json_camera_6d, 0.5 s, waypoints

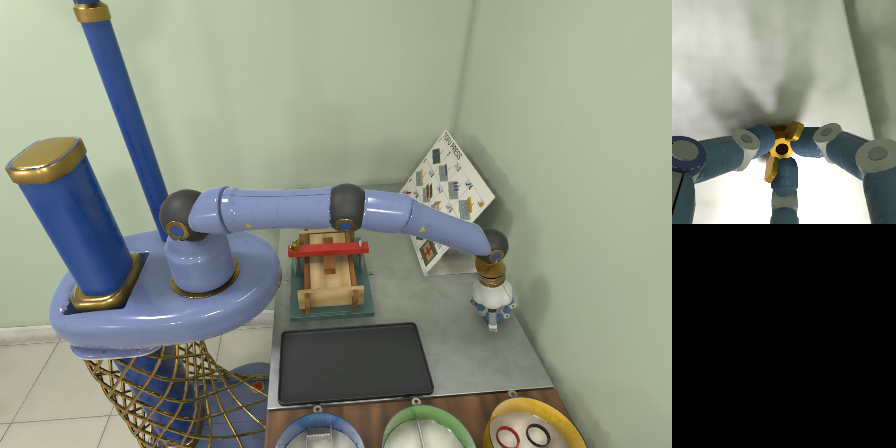R 396 241 989, 26 78 57, 65 30 -70, 12, tips 0 -15 146, 11 7 145, -12 7 145. Base. Camera 817, -2 -80 -60
{"arm": {"position": [0.396, 0.241, 0.989], "rotation": [0.716, -0.554, 0.424, 0.647, 0.301, -0.701], "gripper": 0.012, "thumb": [0.000, -0.015, 0.146], "index": [0.011, 0.007, 0.145], "middle": [-0.012, 0.007, 0.145]}, "base": [0.000, 0.000, 0.000]}

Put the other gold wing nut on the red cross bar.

{"arm": {"position": [0.371, 0.242, 0.989], "rotation": [0.732, -0.496, 0.467, 0.663, 0.357, -0.658], "gripper": 0.000, "thumb": [0.000, -0.009, 0.143], "index": [0.005, 0.002, 0.142], "middle": [-0.006, 0.003, 0.142]}, "base": [0.000, 0.000, 0.000]}
